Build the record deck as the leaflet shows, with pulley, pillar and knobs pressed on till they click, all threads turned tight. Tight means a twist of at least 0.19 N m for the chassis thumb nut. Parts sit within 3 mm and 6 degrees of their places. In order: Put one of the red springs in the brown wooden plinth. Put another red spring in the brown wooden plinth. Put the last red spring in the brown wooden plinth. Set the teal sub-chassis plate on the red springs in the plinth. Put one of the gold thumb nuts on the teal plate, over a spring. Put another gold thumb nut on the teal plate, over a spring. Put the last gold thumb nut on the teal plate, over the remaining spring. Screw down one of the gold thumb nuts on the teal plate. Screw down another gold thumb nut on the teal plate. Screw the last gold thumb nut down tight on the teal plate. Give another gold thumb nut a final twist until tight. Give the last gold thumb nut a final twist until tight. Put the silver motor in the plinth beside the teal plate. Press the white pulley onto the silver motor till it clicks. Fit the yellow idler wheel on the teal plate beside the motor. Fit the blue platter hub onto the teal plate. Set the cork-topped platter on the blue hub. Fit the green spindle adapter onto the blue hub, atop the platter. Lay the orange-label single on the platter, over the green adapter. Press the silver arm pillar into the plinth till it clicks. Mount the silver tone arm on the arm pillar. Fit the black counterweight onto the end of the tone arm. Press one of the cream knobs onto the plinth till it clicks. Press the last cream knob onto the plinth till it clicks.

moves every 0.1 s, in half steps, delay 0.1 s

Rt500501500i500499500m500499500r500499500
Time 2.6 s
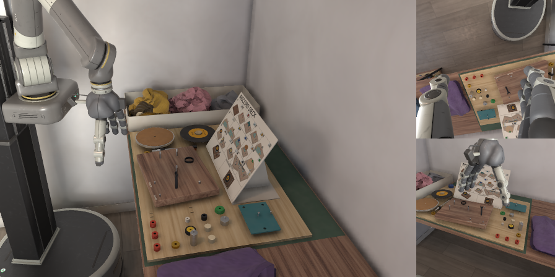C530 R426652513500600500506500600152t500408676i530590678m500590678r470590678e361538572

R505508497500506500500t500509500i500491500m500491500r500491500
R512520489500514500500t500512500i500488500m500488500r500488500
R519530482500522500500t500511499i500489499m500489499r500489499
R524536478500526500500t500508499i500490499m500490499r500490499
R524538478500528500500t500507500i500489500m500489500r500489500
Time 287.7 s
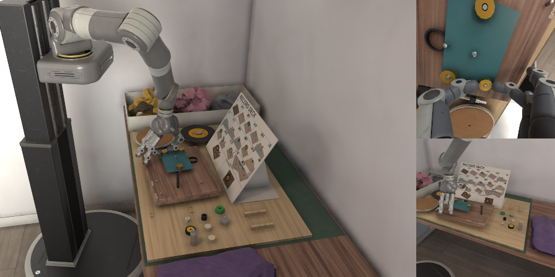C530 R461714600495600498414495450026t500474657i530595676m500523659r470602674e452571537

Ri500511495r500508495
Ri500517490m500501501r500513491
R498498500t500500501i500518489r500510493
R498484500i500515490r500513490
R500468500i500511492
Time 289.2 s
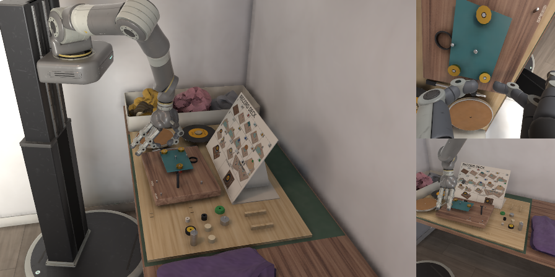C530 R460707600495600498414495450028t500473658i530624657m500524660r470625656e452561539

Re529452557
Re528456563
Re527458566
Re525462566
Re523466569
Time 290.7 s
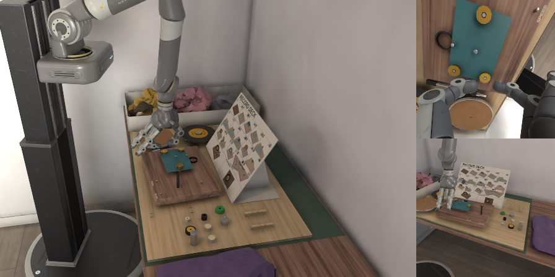C530 R461707600495600498414495450028t500473658i530624657m500524660r470625657e466540586

hold
hold
R502500502500486500500
R507498503500468500500
R513496503500448500500
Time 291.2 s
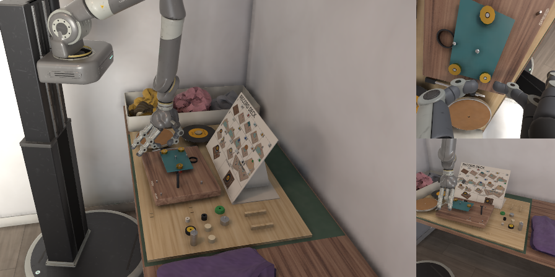C530 R461707600495600497418495443028t500473658i530624657m500524660r470625657e466539589

R518494506500430500500
R520494508500416498500
R522494507500410498500
R520496506500408500500
R520496506500408500500
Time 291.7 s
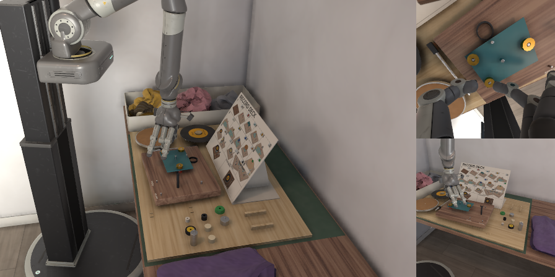C530 R467705602499600495487495401028t500473658i530624657m500524660r470625657e466537603

R520496506500408500500
R522498505500408500500
R522498505500408500500
R522500505500410500500
R522500505500410498500
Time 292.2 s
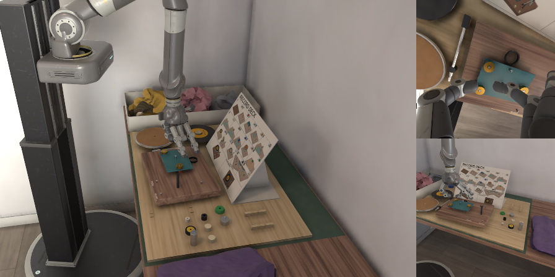C530 R473704603503600497569495428028t500473658i530624657m500524660r470625657e465537607

R520502506500414498500
R517504504500422500500
R515506505500432500500
R513510503500446500500
R509512502500460500500
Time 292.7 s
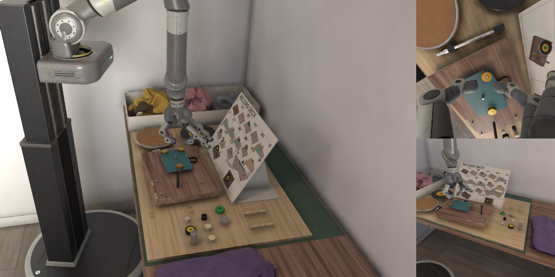C530 R477706605505600499599495486028t500473658i530624657m500524660r470625657e466538606

R506512501500476500500
R504510501500488500500
hold
R498502500502498500500
hold
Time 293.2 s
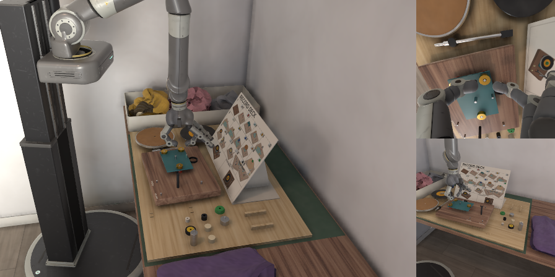C530 R478708605505600501600495503028t500473658i530624657m500524660r470625657e467540605

R500500498
hold
hold
hold
R500516498498500500500
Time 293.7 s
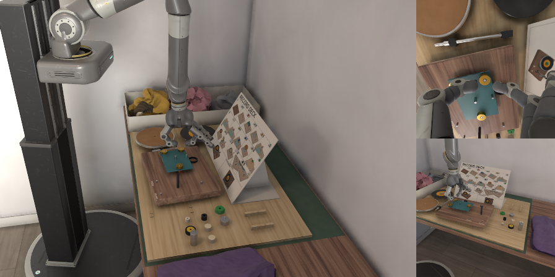C530 R478708605505600501600495503028t500473658i530624657m500524660r470625657e467541604

R498530498
R498528500
R500520500
hold
hold
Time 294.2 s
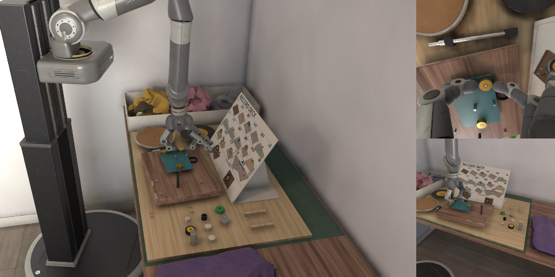C530 R478714605505600500600495503028t500473658i530624657m500524660r470625657e470546606

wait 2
Rt500505500m500495500
hold
Rm500499500
Rt500501499m500495498r500499501
Rt500508495i500494505m500483491r500495504
Rt500514491i500493506m500473484r500493506
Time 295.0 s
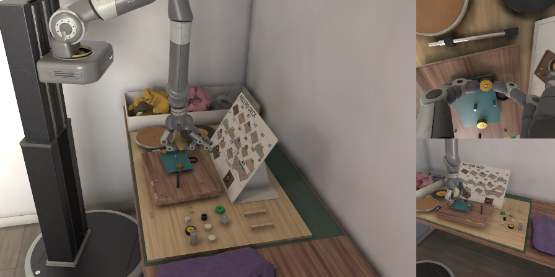C530 R478714605505600500600495503023t500476658i530624657m500523660r470625657e470546606

Rt500517490i500493506m500472482r500493506
R498500500500506500500t500517491i500492506m500472483r500492506
R498500500500526500500i500492506m500472484r500492506
R500500500500546500500i500492506r500492506
R500500500500556500500i500492505r500492505
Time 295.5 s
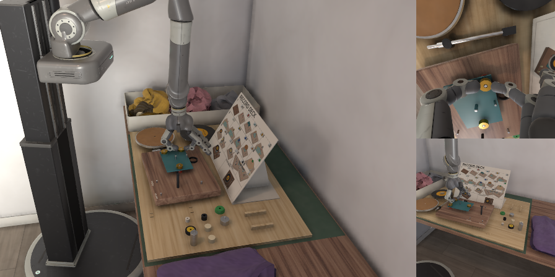C530 R478714605505600499599495490019t500478657i530613667m500520659r470613666e470546607

R498500498500560500500i500492505r500492505
R498500500500560500500r500493504
R498500500500554500500i500494504r500492504
R500502500500536502500
R498500498500518502500i500497502r500494503
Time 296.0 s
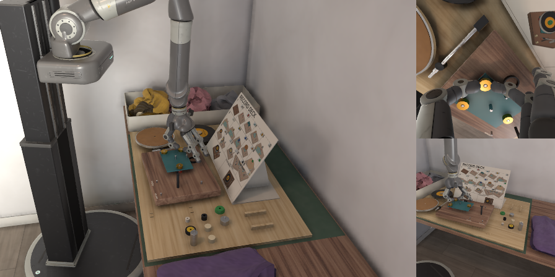C530 R478714605504600497581495442018t500478657i530603673m500519659r470601673e470546608

Ri500500499r500494502
hold
Ri500500499r500497501
Rt500517490i500496502
Rt500513493i500496502m500479489
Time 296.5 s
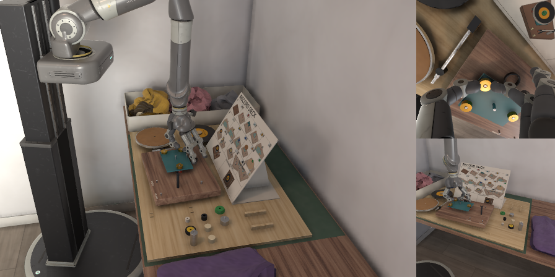C530 R478714605504600497578495438018t500478657i530601673m500519659r470594676e470546608

Rt500504498i500499500m500492497
Rt500499500i500503499m500501500
Rt500498500m500502500
Rt500496500i500502499m500503500
hold
Rt500497500i500501499m500502500r500502499
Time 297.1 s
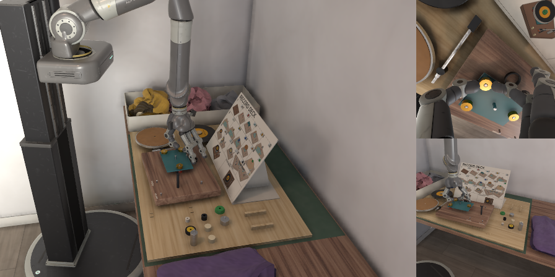C530 R478714605503600497578495438023t500476658i530601674m500522659r470594676e470546608

Rt500499500i500502499
R500500500500494500500
R500500500500462500500i500512493r500514493
R500500500500426500500i500516489r500520488
R500500500500410500500i500515489r500517490
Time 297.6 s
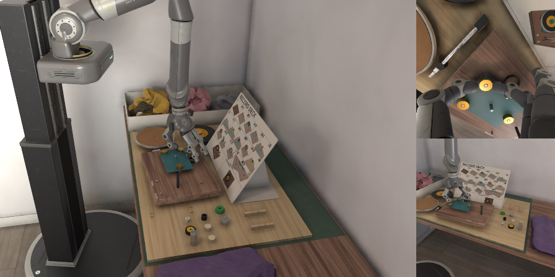C530 R478714605504600498589495455027t500474657i530608670m500524659r470603672e470546608

R500500500500414500500i500511492r500513491
R500500500500448500500m500500501r500508494
hold
Rr500503498
hold
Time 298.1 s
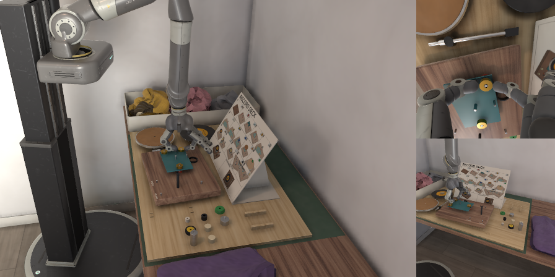C530 R478714605505600500600495503027t500474657i530622660m500524660r470620660e470546606

Rt500504501i500503497m500496500r500504497
Rt500505501m500495500
Rm500495500
Rt500504500m500500499r500501499
Rt500504497i500501499m500489494r500499501
Rt500511493i500498502m500478487r500495504
